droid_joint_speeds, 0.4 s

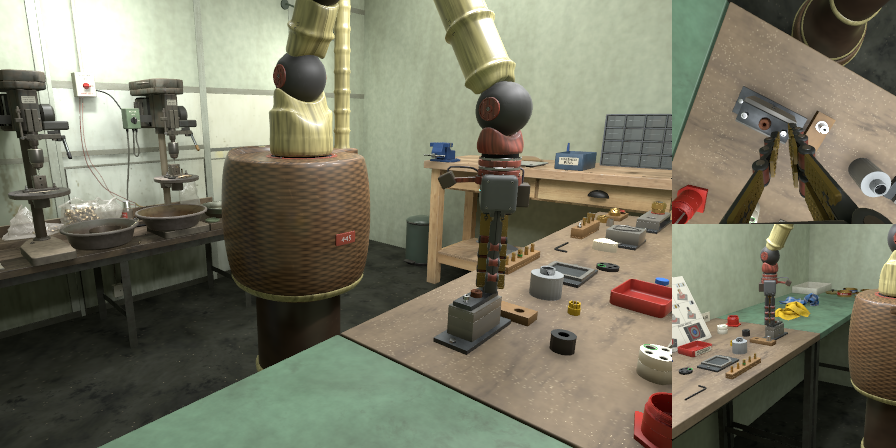R joints 2 26 39 85 0 29 -35, 596 -23 907, 1 0 -100, -55 84 -1, 14. Torso joints 338. Base. Camera 963 -682 1174, -74 63 -23, 65 76 -1

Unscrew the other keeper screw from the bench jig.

[0.02, 0.01, -0.01, -0.01, 0.00, 0.02, 1.93, 0.95, 0.000, 0.000, 0.000, 0.000]
